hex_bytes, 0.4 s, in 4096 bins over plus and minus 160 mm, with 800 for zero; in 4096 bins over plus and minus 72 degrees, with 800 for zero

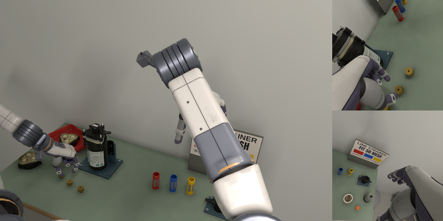R 91 402 591, 0 100 0, 67 0 74, 96, tips 15 -12 123, 21 106 124, 4 106 125, -13 107 122, -28 104 102. L -318 803 855, 0 100 0, -88 0 -47, 16, tips 15 -25 125, 15 -68 125, 6 -44 74, -10 -40 66, -22 -39 60. Camera 875, 3 52 86, 100 -6 0

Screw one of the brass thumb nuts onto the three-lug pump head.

8008008008008008000008008008008008008008008008008008008008008008007ED7E89B8800800800D46800800800800800800800800800800800800800800800
